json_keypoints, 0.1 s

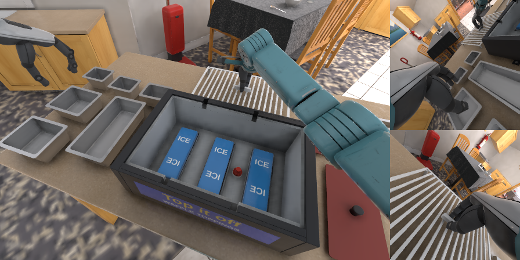R 742 -174 35, 0 0 -100, 94 -35 0, 5, tips 15 36 124, 21 56 125, 4 56 125. L 596 350 184, 0 0 -100, -82 58 0, 57, tips 15 -11 124, 21 -83 126, 4 -83 126. Base. Head 0 50. Camera 182 0 456, 64 0 -77, 0 -100 0
{"right": {"points": [742.6, -174.0, 155.5, 730.4, -169.5, 35.5, 754.0, -178.3, 35.5], "thumb": [15.1, 36.0, 124.3], "index": [20.8, 55.9, 125.4], "middle": [3.9, 56.4, 125.5]}, "left": {"points": [596.1, 350.4, 304.4, 564.5, 372.2, 184.4, 627.6, 327.8, 184.5], "thumb": [15.0, -10.8, 124.5], "index": [21.4, -82.6, 125.7], "middle": [3.8, -83.4, 125.7]}, "base": [0.0, 0.0, 0.000], "head": [0.002, 0.874]}

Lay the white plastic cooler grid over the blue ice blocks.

{"right": {"points": [742.6, -174.0, 162.9, 732.9, -170.6, 42.9, 751.7, -177.6, 42.9], "thumb": [17.1, 51.1, 118.8], "index": [20.2, 46.2, 121.9], "middle": [4.2, 50.6, 123.0]}, "left": {"points": [596.2, 350.4, 304.5, 564.4, 372.4, 184.4, 627.9, 327.7, 184.5], "thumb": [14.8, -10.9, 124.5], "index": [21.4, -82.4, 125.7], "middle": [3.8, -83.2, 125.7]}, "base": [0.0, -0.1, 0.000], "head": [0.004, 0.873]}
